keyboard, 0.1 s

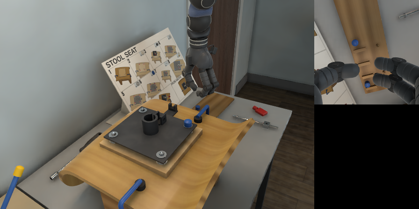R 119 511 867, 1 100 -1, 54 -2 -84, 23, tips 0 -23 159, 15 22 160, -15 22 160. Base. Camera 625, -4 54 84, 100 7 0

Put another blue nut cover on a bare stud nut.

> d3 f12 w13 q3 x1
